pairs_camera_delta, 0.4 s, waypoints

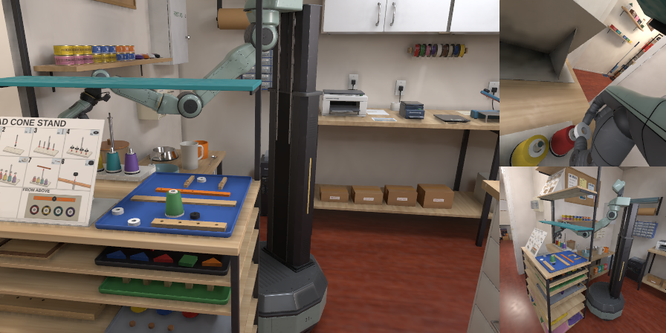R -648 -83 1404, 0 95 31, -82 18 -54, 12, tips 23 34 128, 24 78 131, 8 54 77, -13 51 68. Base. Camera 1327, 0 -95 -31

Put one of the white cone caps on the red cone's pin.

position x=+0 y=+3 z=-3 rotation rx=-0.3 ry=-0.1 rz=+0.5 grip=-12 thumb thumb_x=+0 thumb_y=+4 thumb_z=-1 index index_x=+1 index_y=-7 index_z=-2 middle middle_x=+0 middle_y=+0 middle_z=+0 ring ring_x=+0 ring_y=+0 ring_z=+0 | base forward=+0 left=+0 turn_left=+0.0
